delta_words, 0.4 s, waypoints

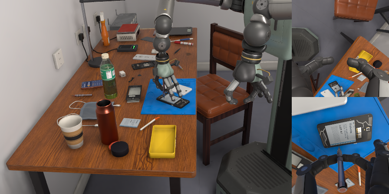R 27 704 1280, -1 100 -2, 67 -1 -74, 5, tips 0 -13 129, 23 81 144, 0 10 131, -23 81 144. L 266 552 884, -17 98 -8, -91 -18 -37, 26, tips 0 23 129, 23 -102 129, 0 -21 131, -23 -102 129. Base. Camera 770, -4 49 87, 100 8 0

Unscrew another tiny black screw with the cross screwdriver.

R left 4 up 1 away 1 cw 55 close 5t500521484i500501500m500467468r500501500 L right 0 open 1t500501500i500500500m500500500 B500500500
